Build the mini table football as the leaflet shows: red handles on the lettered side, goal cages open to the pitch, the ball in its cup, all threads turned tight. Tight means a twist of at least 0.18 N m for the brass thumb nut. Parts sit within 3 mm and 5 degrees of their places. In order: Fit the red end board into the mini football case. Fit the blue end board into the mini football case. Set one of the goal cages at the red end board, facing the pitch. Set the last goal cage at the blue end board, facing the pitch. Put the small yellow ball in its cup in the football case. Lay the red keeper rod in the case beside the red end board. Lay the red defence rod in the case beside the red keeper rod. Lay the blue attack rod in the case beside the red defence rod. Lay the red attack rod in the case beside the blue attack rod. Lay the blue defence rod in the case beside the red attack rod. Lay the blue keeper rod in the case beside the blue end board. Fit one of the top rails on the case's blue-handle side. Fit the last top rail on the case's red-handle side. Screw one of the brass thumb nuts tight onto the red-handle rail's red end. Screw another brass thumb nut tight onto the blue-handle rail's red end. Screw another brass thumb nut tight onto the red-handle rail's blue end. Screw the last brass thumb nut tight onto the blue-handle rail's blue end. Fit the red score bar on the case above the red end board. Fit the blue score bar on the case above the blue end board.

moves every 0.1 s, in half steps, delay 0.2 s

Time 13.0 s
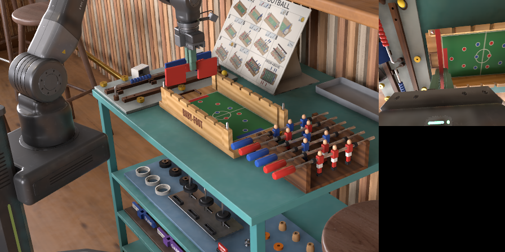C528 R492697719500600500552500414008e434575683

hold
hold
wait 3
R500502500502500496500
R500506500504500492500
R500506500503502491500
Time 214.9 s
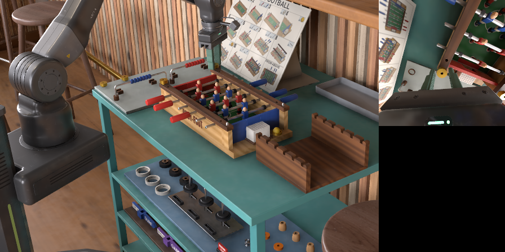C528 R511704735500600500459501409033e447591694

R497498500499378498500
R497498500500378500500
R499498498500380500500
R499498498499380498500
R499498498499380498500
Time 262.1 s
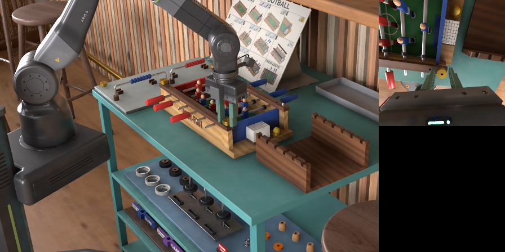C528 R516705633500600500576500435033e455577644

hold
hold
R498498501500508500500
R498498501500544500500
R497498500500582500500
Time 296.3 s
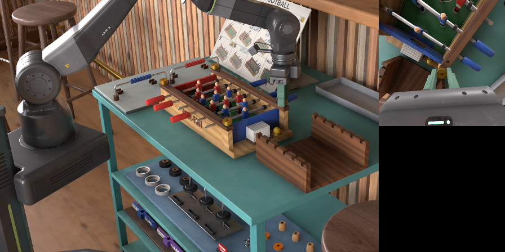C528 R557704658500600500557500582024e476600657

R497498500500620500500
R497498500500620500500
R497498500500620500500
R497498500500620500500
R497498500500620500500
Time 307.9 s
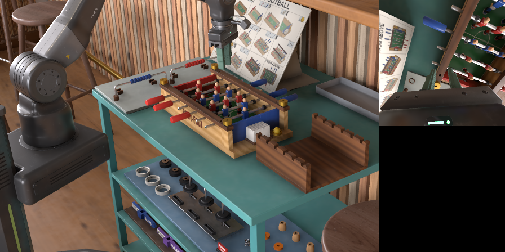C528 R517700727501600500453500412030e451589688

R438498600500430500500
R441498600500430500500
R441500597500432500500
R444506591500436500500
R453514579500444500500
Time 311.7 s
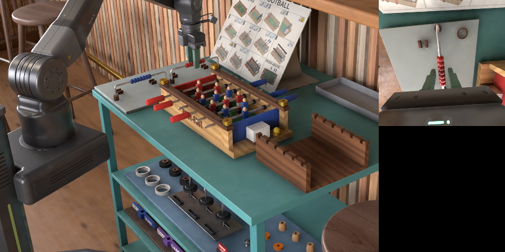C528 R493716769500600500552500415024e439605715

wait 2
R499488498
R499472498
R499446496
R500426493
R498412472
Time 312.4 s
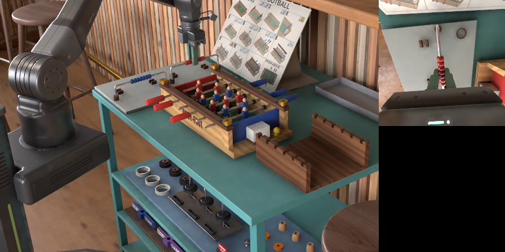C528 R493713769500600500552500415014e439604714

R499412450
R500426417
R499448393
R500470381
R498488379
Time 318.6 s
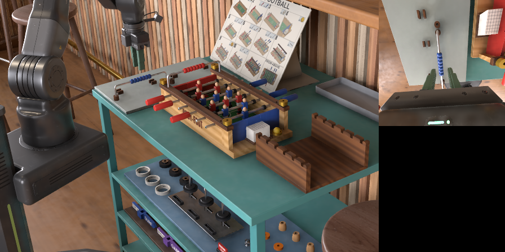C528 R446706742500600500552500415029e412575695

hold
hold
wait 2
R500500497
hold
hold
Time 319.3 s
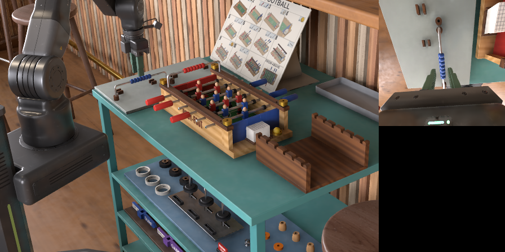C528 R446709742500600500552500415029e413576697

R499498498
hold
R499498498500502500500
R500504497
R500512497
R500524497
R499530498
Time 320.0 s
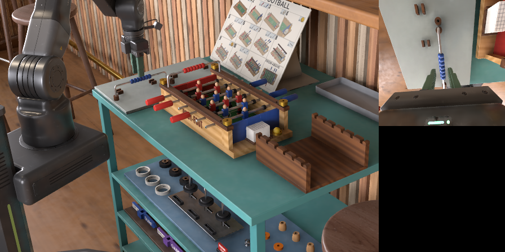C528 R446711742500600500552500414029e413577698

R499526498
R499514498
R500506497
hold
hold
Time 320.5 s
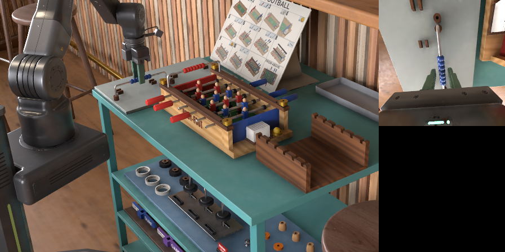C528 R446716742500600500552500414029e415580702

R499498498500500500470
hold
hold
hold
hold
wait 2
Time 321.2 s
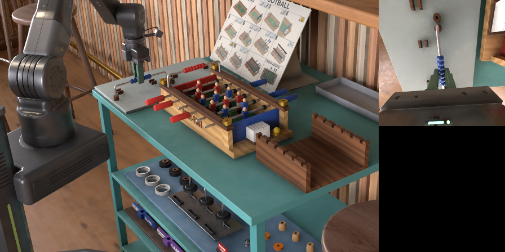C528 R446716741500600500552500414014e415580702

hold
R499490498
R499476498
R500452497
R504430495
R515416482
R529412468
R550412446
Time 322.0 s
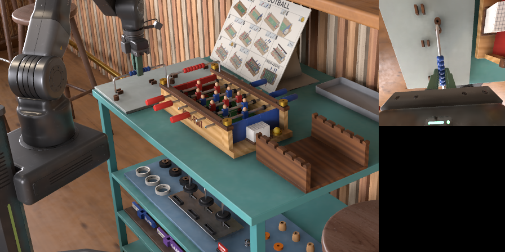C528 R447707741500600500552500414014e413575696

R566416427
R574432417
R577452415
R579476413
R580492415
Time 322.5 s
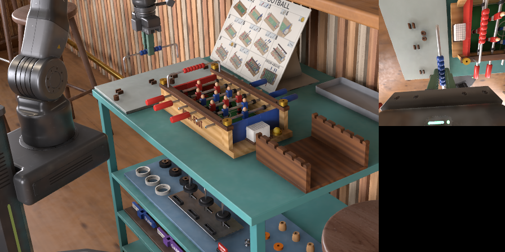C528 R461685726500600501551501414014e413565676

R579498413
R579500413
R579500413
R580500415
R580500415
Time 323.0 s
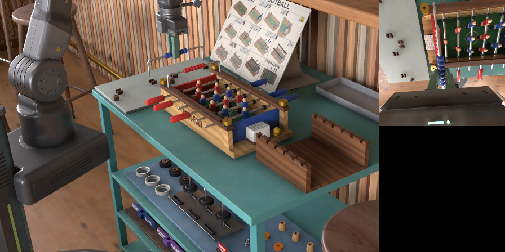C528 R482682704499600501552501414014e421564667

R579502413
R577500415
R578500416
R578500416
R577500415
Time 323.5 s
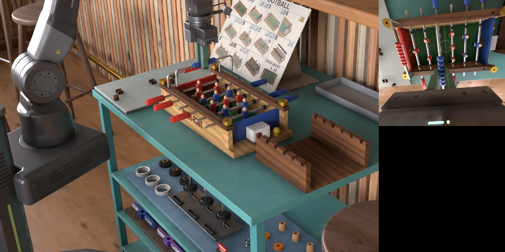C528 R503682681499600500552501414014e433566660

R575500416
R572504421
R559516434
R545530449
R524544471
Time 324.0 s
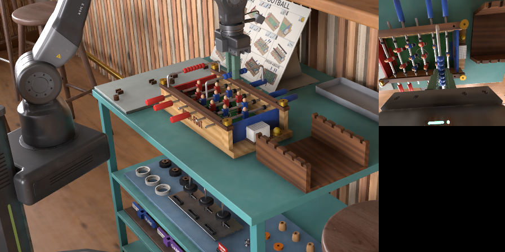C528 R525682658499600500552501414014e448573653

R509548489
R502536499
R497522500
R496508501
hold
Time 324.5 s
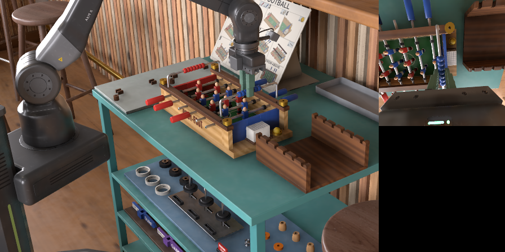C528 R532693651500600500552500414014e457579652

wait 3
R496498501
hold
hold
R498498501
hold
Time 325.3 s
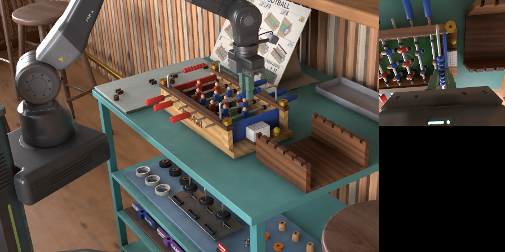C528 R531694652500600500552500414014e458579652

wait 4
R499498498
R499500498
R499502498
R499504498
R499504498
R498504501
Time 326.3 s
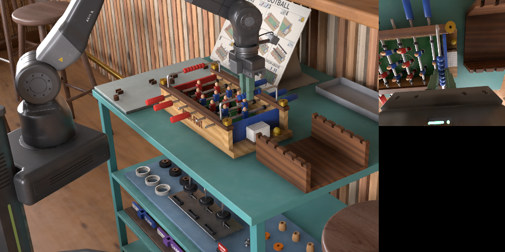C528 R532695651500600500552500414014e458580652

R498504501
R497504500
R497504500502498499500
R497504500502496499500
R497504500500494500500
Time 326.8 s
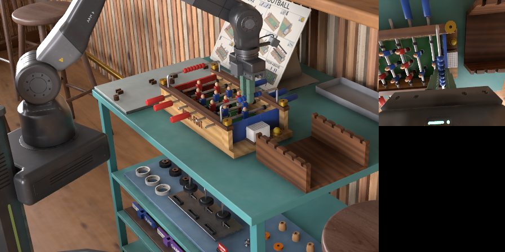C528 R532697651500600501552500414014e459581652

R497504500
R497504500
R497504500
hold
hold
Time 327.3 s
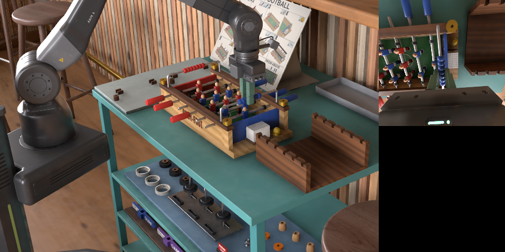C528 R532699651500600501553501415015e460581652

hold
R497500500500498500512
hold
hold
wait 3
R498492501
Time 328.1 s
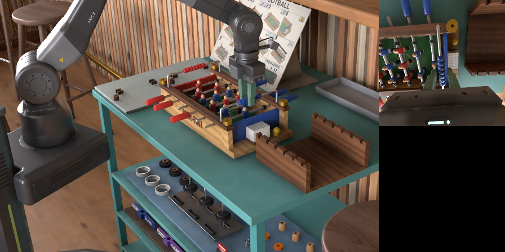C528 R532699651500600501554501416027e460581652

R498480501
R497462500
R496438498
R488422494
R475416486
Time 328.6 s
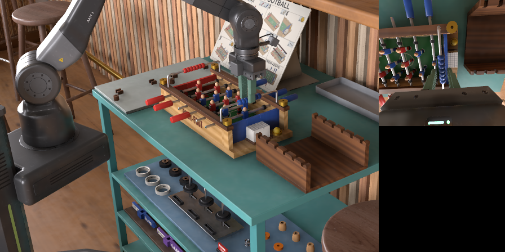C528 R532695651500600501554501416027e458580652

R458416475
R447422469
R449438469
R462462478
R478482489
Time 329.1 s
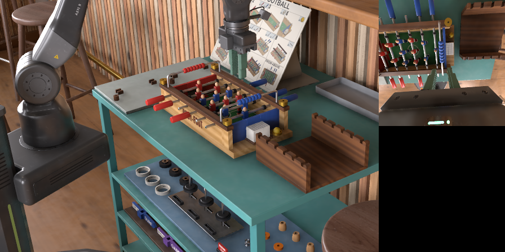C528 R524674647500600501554501416027e443569647

R489494495
hold
hold
R498500501499500498500
hold
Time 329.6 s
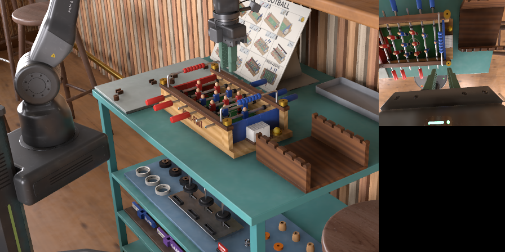C528 R519669643500600501554501416027e437566645

hold
hold
hold
hold
hold
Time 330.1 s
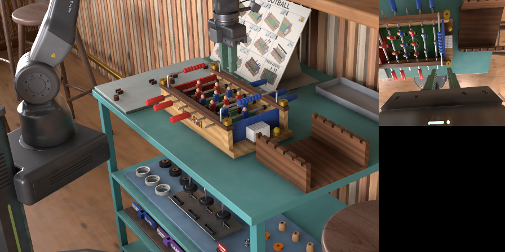C528 R519669643500600500554500416027e437566646

hold
hold
hold
hold
hold
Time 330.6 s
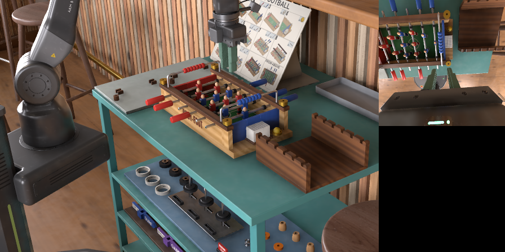C528 R519669643500600500554500416027e437566646

done
